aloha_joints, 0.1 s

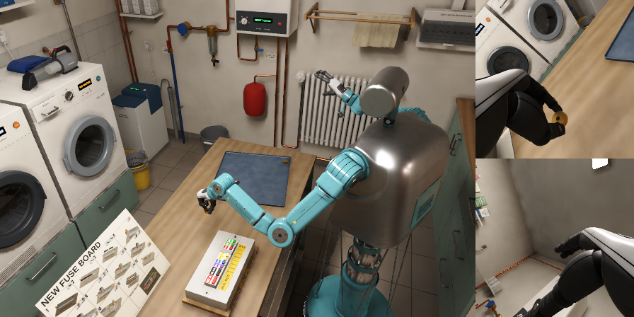R joints 38 61 -35 135 -29 -50 63, 529 -256 1294, 97 -11 -22, 25 32 91, 96, tips 15 -12 123, 21 106 124, 4 106 125. L joints 19 36 15 94 30 -80 3, 492 501 973, 0 0 -100, -97 -25 0, 4, tips 8 -32 123, 17 -61 125, 5 -40 64. Torso joints 387. Base. Camera -432 1096 2014, 62 -52 -58, -66 -75 -3
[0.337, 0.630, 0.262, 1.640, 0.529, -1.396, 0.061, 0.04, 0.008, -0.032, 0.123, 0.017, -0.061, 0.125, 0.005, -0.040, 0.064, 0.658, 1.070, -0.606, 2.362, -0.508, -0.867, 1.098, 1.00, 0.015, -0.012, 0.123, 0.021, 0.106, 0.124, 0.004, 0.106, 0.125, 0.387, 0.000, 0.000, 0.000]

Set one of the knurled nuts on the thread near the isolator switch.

[0.339, 0.629, 0.259, 1.640, 0.526, -1.398, 0.063, 0.00, 0.021, -0.072, 0.101, 0.024, -0.020, 0.101, 0.005, -0.041, 0.064, 0.657, 1.071, -0.604, 2.359, -0.509, -0.863, 1.102, 1.00, 0.015, -0.012, 0.123, 0.021, 0.106, 0.124, 0.004, 0.106, 0.125, 0.387, -0.044, 0.040, 0.056]
